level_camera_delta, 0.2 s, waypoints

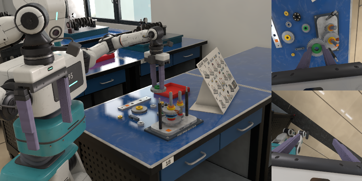R -220 333 676, 0 100 0, -34 0 -94, 128. L 78 524 1489, 1 100 0, 67 0 -74, 40. Base. Camera 731, -2 34 94, 100 6 0

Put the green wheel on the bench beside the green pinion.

R500500499 L483541520500500500489 B500500500
